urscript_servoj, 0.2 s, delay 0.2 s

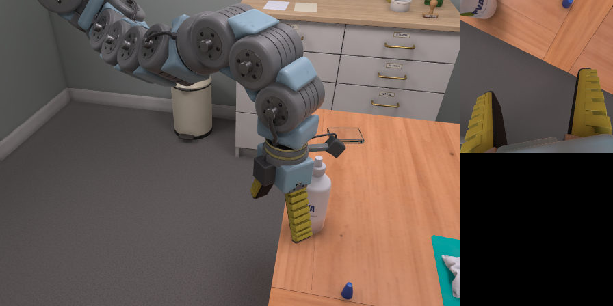R joints 20 18 36 12 40 -39 -67, 356 -563 926, 0 0 -100, 0 -100 0, 92. Torso joints 416. Base. Camera 35 -964 1416, 40 71 -58, 87 -49 0
servoj([0.3506, 0.3090, 0.6268, 0.2047, 0.6962, -0.6814, -1.1678])
rq_move(0)
set_torso([0.416])
set_base([0.000, 0.000, 0.0000])

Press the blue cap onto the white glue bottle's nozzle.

servoj([0.3518, 0.3134, 0.6297, 0.2078, 0.6921, -0.6883, -1.1683])
set_torso([0.372])
set_base([0.000, 0.000, -0.0001])
